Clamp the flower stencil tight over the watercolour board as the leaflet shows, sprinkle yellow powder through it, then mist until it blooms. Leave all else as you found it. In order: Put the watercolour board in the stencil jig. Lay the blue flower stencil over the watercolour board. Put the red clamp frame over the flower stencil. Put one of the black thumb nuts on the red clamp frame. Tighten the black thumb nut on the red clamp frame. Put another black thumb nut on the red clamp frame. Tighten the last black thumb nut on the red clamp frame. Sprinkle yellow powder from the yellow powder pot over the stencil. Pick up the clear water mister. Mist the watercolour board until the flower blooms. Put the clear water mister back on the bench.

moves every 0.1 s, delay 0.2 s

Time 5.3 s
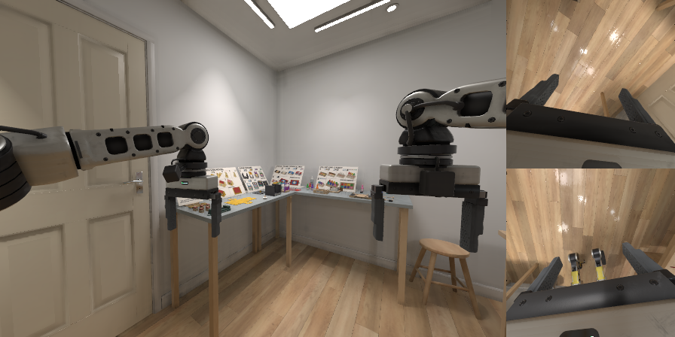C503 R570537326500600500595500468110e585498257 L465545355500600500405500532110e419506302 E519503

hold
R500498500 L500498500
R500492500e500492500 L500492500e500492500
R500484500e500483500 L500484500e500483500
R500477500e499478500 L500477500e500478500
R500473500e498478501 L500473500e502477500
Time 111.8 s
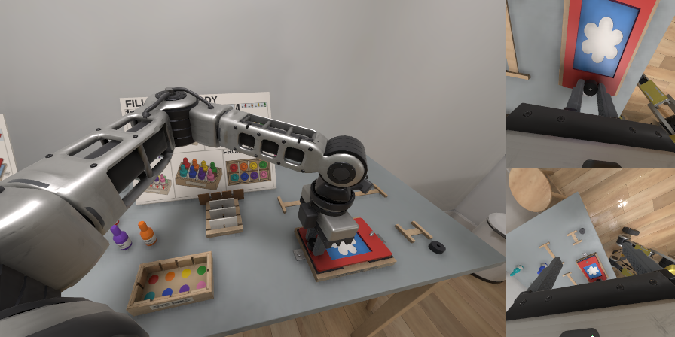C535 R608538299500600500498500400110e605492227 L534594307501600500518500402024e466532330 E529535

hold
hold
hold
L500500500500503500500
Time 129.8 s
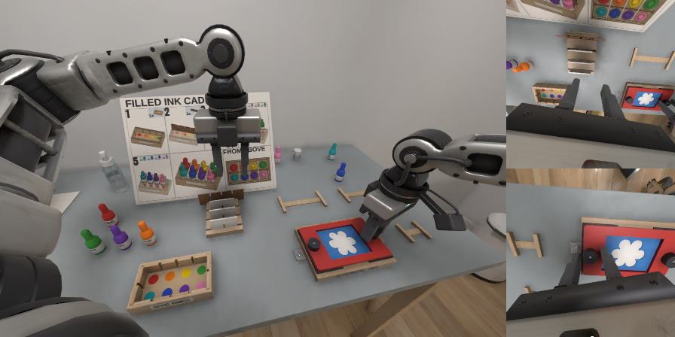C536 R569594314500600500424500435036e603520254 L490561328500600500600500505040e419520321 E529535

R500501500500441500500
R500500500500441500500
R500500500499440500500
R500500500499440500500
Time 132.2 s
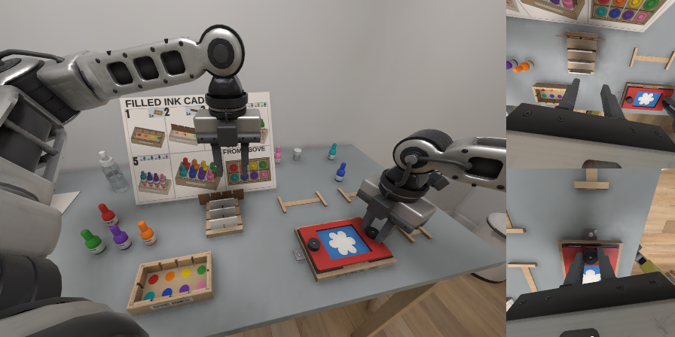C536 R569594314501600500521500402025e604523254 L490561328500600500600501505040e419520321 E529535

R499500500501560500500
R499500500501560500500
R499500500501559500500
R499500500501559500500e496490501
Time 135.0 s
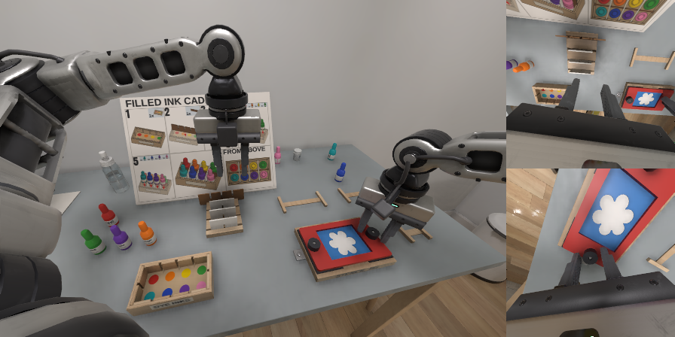C536 R569594314500600500408500540036e602516254 L490561328500600500600500505040e419520321 E529535

R500501500500440500500
R500500500500440500500e502505500
R500500500499440500500
R500500500500440500500
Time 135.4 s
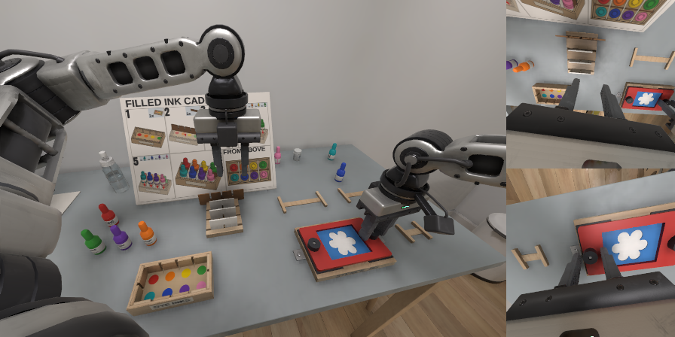C536 R569594314501600500417500444036e603519254 L490561328500600500600500505040e419520321 E529535

R500500500500440500500
R500500500500440500500
R500500501499441500500e501505500
R500501500499441500500
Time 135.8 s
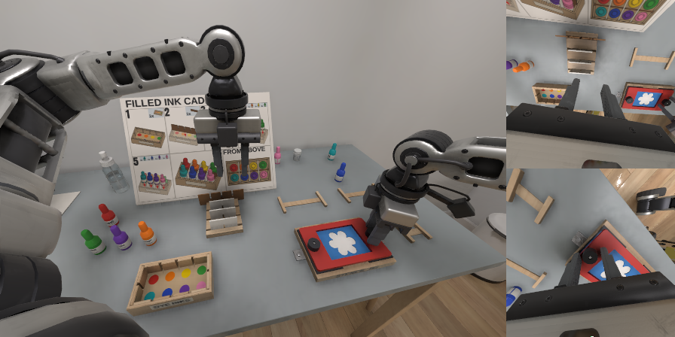C535 R569594314501600500482501402036e605523253 L490561328500600500600500505040e419520321 E529535

R500500500500440500500
R500500500500440500500
R500500500499440500500e500501500
R500500500499440500500
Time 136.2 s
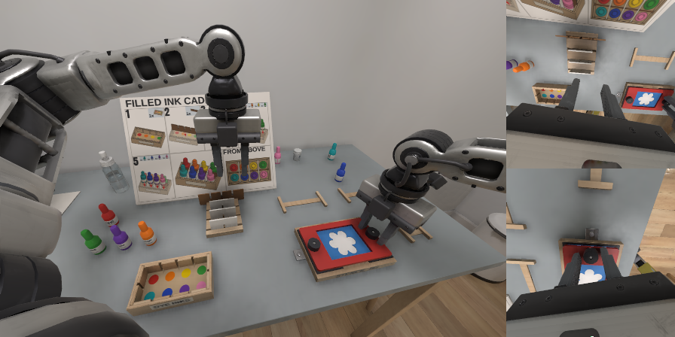C535 R569594314500600500565500424036e605525253 L490561328500600500600500505040e419520321 E529535

R500500500500454500500
R500500500500478500500
R500500500500494500500
hold
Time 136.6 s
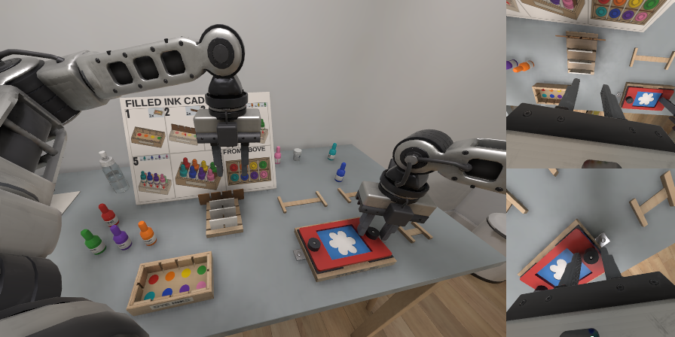C535 R569594314501600500598499479036e605526253 L490561328500600500600500505040e419520321 E529535

R500500500
R500500500500500500464
hold
hold
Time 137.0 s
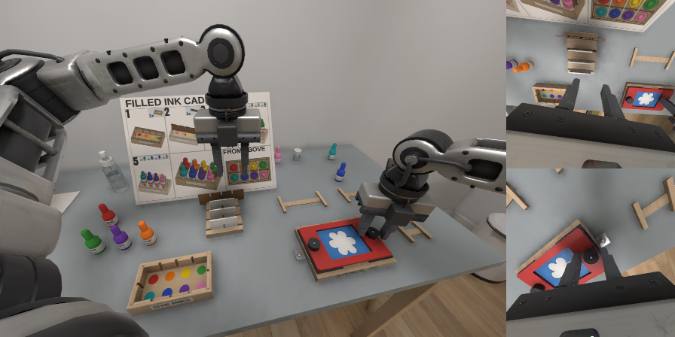C535 R569594314501600500598499479025e605526253 L490561328500600500600500505040e419520321 E529535

hold
R499500500500513500500
R499500500500535500500
R499500500500550500500
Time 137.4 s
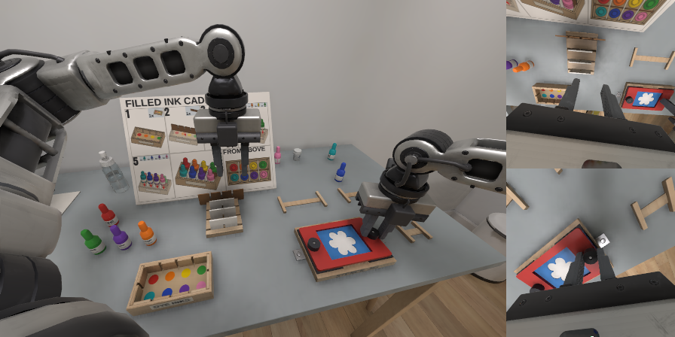C535 R569594314501600500596499472025e605526253 L490561328500600500600500505040e419520321 E529535

R499500500501555500500
R499500500501556500500e499492499
R499500500501556500500
R499500500501556500500
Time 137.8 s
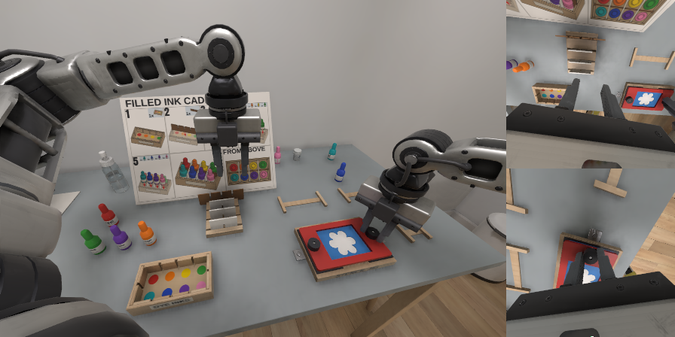C536 R569594314501600500548499412025e605524254 L490561328499600500600501505040e419520321 E529535

R499500500501556500500
R499500500501556500500
R499499500501556500500e498492500
R499499500501555500500
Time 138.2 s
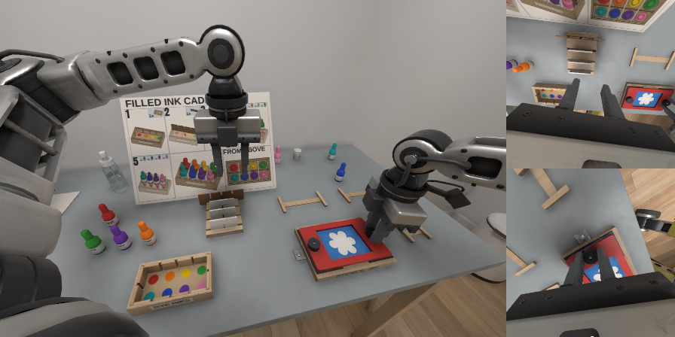C536 R569594314500600499467500406025e604522254 L490561328499600500600501505040e419520321 E529535

R499499500501555500500
R499499500501556499500
R499499500501556499500e496491501
R499499500501555499500
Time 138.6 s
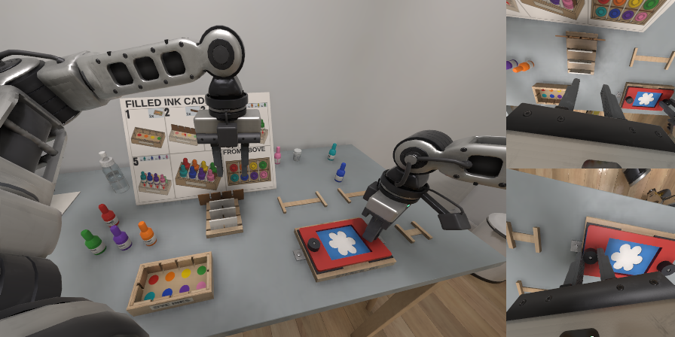C536 R569595314500600500408500461025e603520254 L490562328499600500600501505040e419520321 E529535

R499499500500555499500
R499499500500556500500
R499499500500556500500e494489501
R499499500500551499500
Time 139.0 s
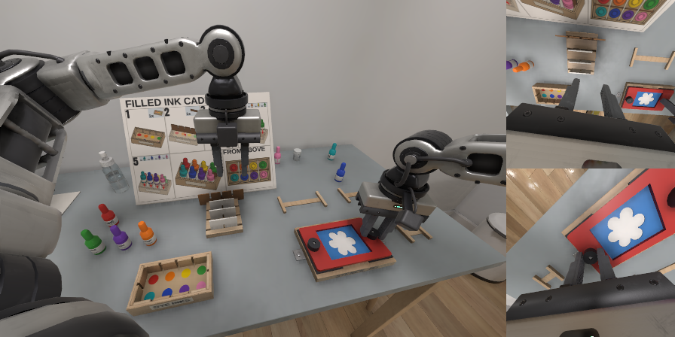C536 R569594314500600500409500542025e602517254 L489561328500600500600501505040e419520321 E529535

R499499500500542499500
R499499500500535500500
R499499500500533500500
R499499500500533500500
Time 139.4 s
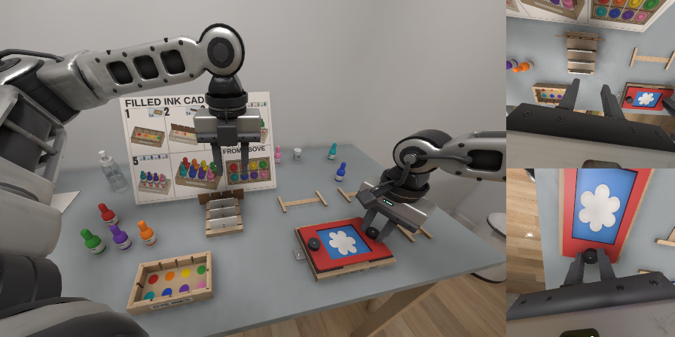C536 R569594314500600500454500589025e600513254 L490561328500600500600500505040e419520321 E529535

R499499500500534500500
R499499500500535500500
R499499500500535500500
R500499500500532500500
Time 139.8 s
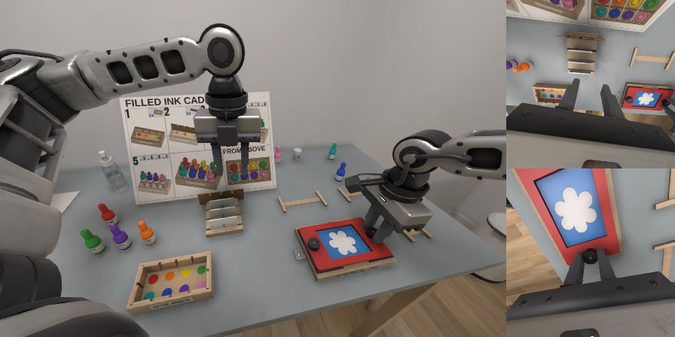C536 R569594314500600500501500600025e598511255 L490561328500600500600500505040e419520321 E529535

R501499500500528500500
R501499500500520500500
R500499500500509500500
hold
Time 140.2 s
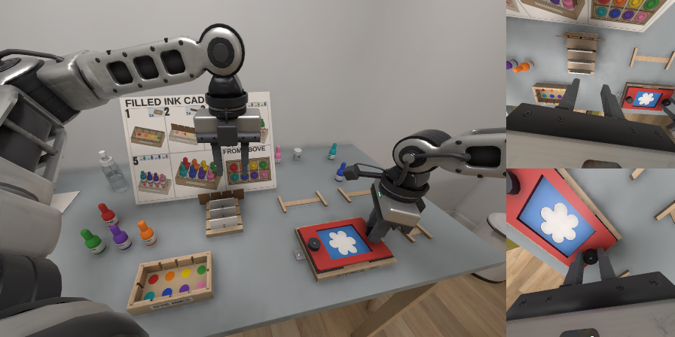C536 R569594314500600500540500592025e597509255 L490561328500600500600500505040e419520321 E529535

hold
hold
hold
hold
hold
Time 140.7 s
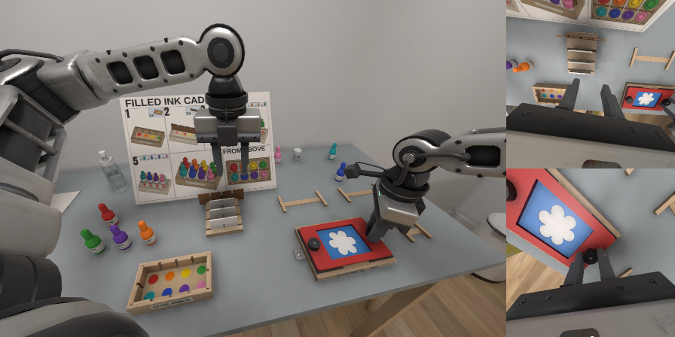C536 R569594314500600500541500591025e597509255 L490561328500600500600500505040e419520321 E529535

R499498500500506500500
R499498500500511500500
R500498500500513500500
R500498500500513500500
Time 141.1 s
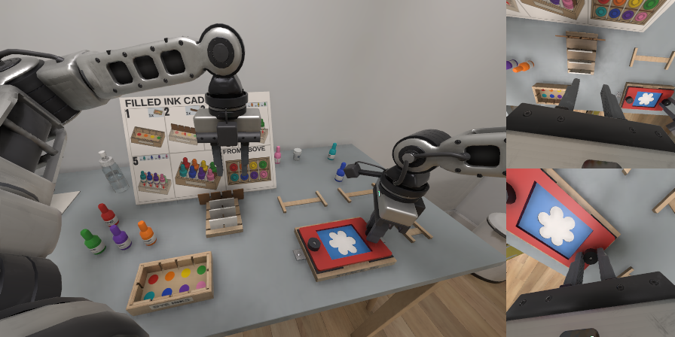C536 R568594314500600500547500588025e597508255 L490561328499600500600501505040e419520321 E529535

hold
R500499499500504500500
hold
hold
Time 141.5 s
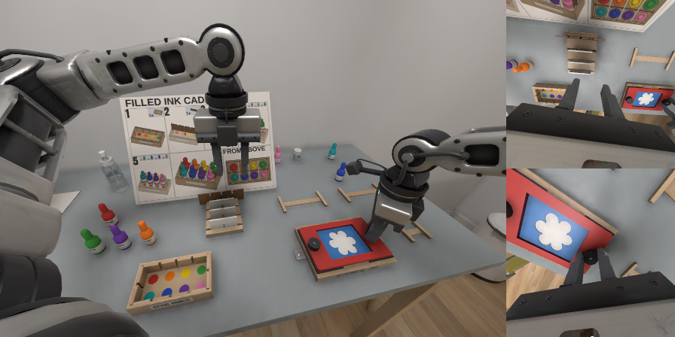C536 R568594314500600500557500582025e596508255 L490561328500600500600500505040e419520321 E529535

R500499499500501500515
hold
R500499500
hold
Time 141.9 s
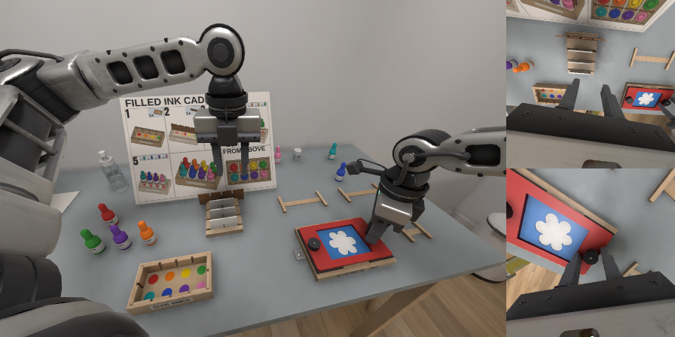C535 R568594314500600500557500582040e597508255 L490561328500600500600500505040e419520321 E529535

R500499500
R500492499
R501485499500499500500
R504480494500493500500
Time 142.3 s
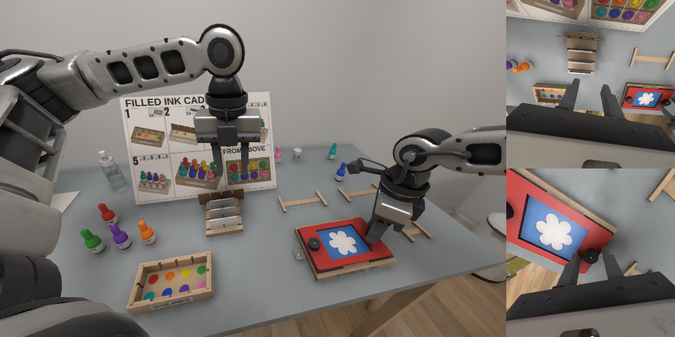C536 R568592314500600500558500582040e596507255 L490561328500600500600500505040e419520321 E529535

R507479486500486500500
R513475476500474500500
R518473467500463500500e522488464
R520473463500456500500
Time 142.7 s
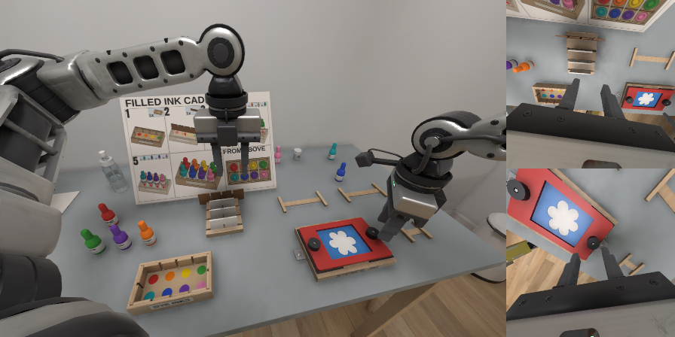C536 R572583308500600500538500592040e601503247 L490561328500600500600500505040e419520321 E529535

R520474462499452500500
R521475462499450500500
R521475461499450500500
R521476461499454500500
